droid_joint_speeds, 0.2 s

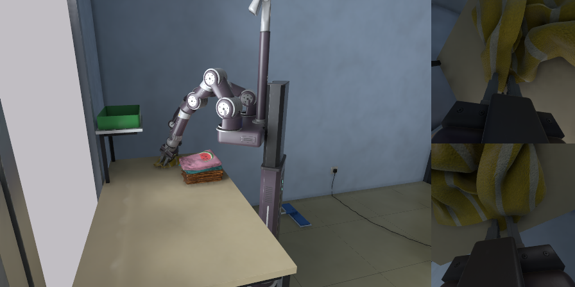R joints -11 69 24 52 0 35 -97, 544 -97 16, 0 0 -100, 95 30 0, 20. L joints -12 31 92 28 -23 -1 -62, 521 89 31, 49 -12 -86, -86 9 -51, 23. Torso joints 800. Base. Camera -328 1410 639, 34 -89 -30, -94 -35 0

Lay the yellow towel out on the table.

[0.00, 0.03, -0.03, -0.03, -0.01, 0.04, 0.02, 0.81, 0.01, 0.09, -0.14, 0.06, -0.02, -0.01, 0.01, 0.79, 0.000, 0.000, 0.000, 0.00]
